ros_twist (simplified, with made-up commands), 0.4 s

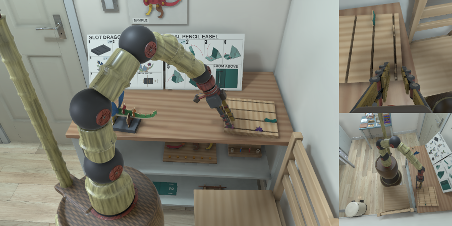R 615 -167 800, 20 -45 -87, -91 -42 0, 28. Base. Camera -315 -550 1691, 60 47 -65, 59 -81 -4

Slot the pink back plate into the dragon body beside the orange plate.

twist: {linear: {x: 0.000, y: 0.000, z: -0.007}, angular: {x: 0.00, y: 0.00, z: 0.00}}
gripper: {position: 0.000}
cmd_vel: {linear: {x: 0.000, y: 0.000}, angular: {z: 0.000}}
